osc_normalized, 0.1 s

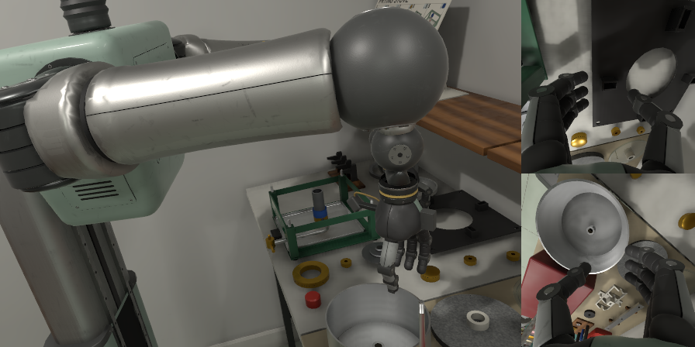R 485 -52 973, -1 -1 -100, 62 79 -2, 49, tips 0 -35 145, 23 32 146, 0 33 146, -23 33 147. L 611 324 861, 25 5 -97, 94 20 26, 58, tips 0 38 145, 23 -37 147, 0 -37 146, -23 -37 147. Base. Camera 338 -659 1448, -9 92 -38, 99 3 -17

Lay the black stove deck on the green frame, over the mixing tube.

[0.000, 0.000, 0.000, 0.000, 0.000, 0.000, 0.22, 0.000, 0.000, 0.000, 0.000, 0.000, 0.000, 0.000, 0.000, 0.000, 0.000, 0.000, 0.000, 0.001, 0.008, -0.034, 0.000, 0.000, 0.000, 0.08, 0.000, 0.000, 0.000, 0.000, 0.000, 0.000, 0.000, 0.000, 0.000, 0.000, 0.000, 0.000, 0.000, 0.000, 0.000]
